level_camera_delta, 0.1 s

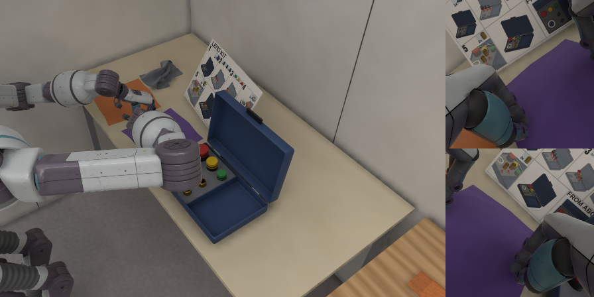R -199 1231 1208, 2 100 1, 70 -2 72, 0, tips 19 56 151, 31 65 155, 6 65 154. L -310 1229 1365, 2 100 1, -87 2 -50, 0, tips 20 -47 154, 30 -63 155, 6 -67 155. Base. Camera 1263, 1 72 70, 100 -2 0

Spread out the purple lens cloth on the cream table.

R503501503500500500545t503467502i501530500m499529501 L504501502500500500547t501527500i500473500m500475500 B500500500
